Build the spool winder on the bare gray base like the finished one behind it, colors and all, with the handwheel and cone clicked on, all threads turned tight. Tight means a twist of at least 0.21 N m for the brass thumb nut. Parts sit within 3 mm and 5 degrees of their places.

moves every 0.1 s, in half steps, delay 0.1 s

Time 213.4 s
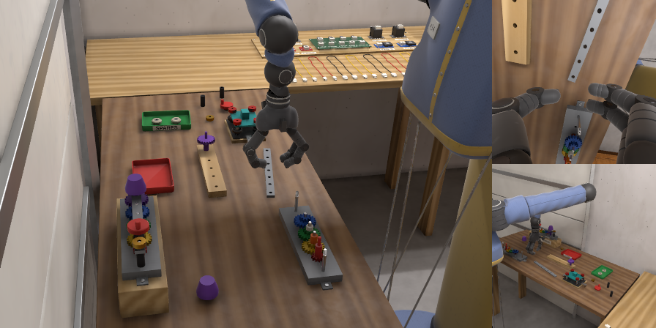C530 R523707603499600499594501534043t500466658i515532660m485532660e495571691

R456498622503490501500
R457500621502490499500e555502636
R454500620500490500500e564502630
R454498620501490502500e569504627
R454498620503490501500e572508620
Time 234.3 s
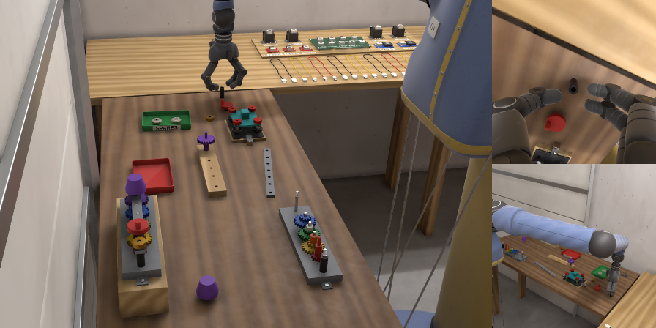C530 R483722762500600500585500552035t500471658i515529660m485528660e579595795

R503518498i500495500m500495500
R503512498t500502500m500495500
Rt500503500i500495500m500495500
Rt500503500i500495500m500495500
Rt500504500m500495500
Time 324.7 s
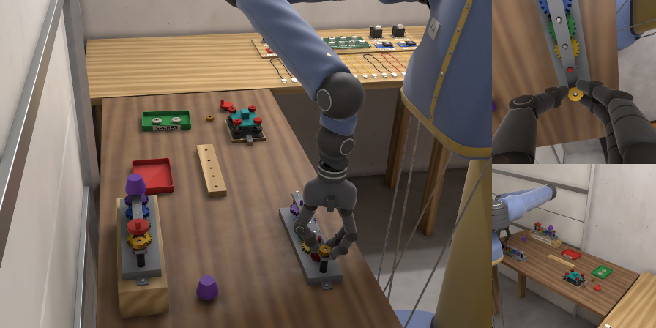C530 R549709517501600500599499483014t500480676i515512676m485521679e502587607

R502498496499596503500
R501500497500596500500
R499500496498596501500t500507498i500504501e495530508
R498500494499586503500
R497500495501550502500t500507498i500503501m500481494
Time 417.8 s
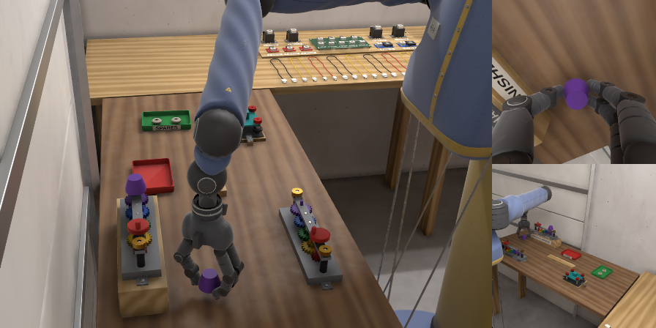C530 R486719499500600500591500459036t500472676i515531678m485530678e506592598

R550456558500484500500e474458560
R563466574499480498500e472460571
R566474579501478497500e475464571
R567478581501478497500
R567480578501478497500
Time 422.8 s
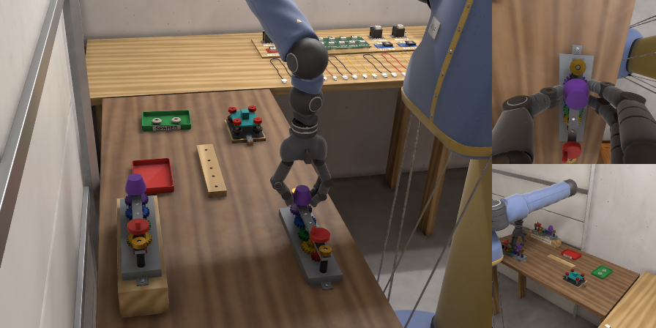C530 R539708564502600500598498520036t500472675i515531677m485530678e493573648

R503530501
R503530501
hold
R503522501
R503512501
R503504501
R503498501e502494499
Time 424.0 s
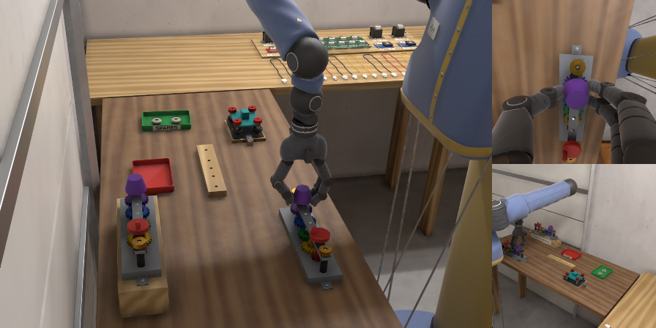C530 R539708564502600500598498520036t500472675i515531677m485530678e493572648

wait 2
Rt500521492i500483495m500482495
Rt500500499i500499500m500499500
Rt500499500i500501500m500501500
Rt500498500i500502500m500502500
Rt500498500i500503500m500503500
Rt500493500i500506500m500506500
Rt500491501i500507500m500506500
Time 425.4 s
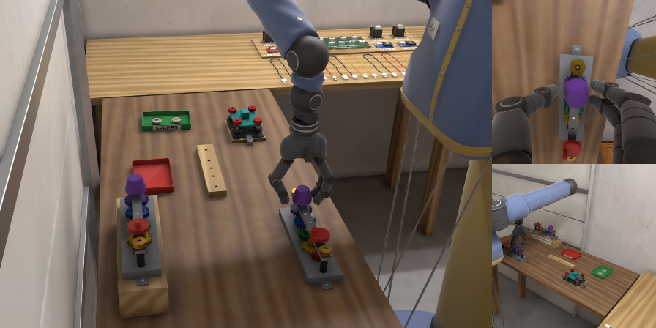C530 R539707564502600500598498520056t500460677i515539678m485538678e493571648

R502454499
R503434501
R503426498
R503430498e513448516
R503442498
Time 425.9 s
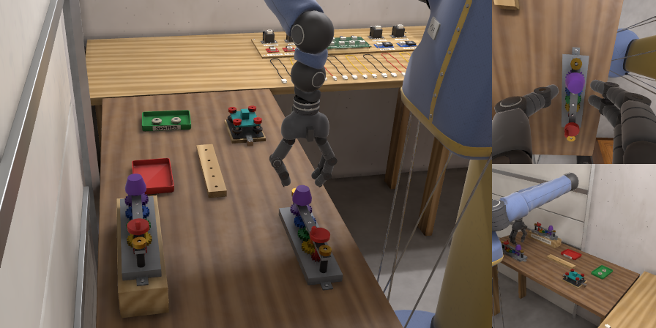C530 R539692564502600500598498520056t500460677i515539678m485538678e495562652

R503458498
R501476497
R501490497
hold
hold
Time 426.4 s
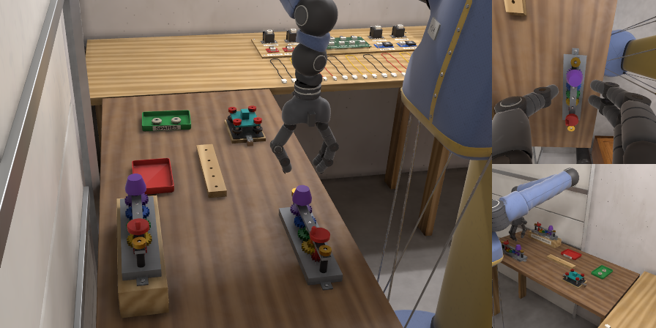C530 R539684564502600500598498520056t500460677i515539678m485538678e497554654

hold
hold
R503498498
hold
R503498498
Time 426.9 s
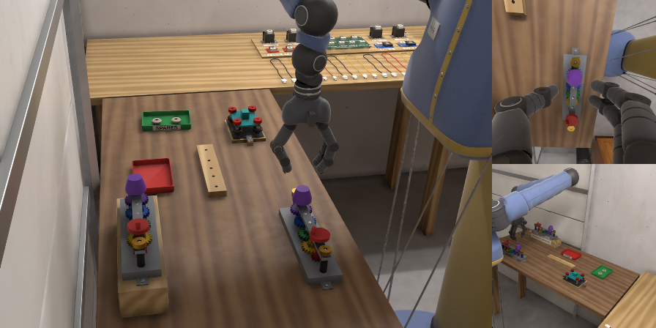C530 R539684564502600500598498520056t500460677i515539678m485538678e497554653

hold
hold
hold
hold
hold
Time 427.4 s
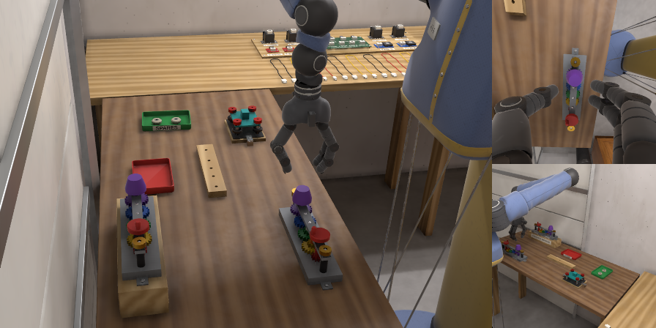C530 R539684564502600500598498520056t500460677i515539678m485538678e497554653

done
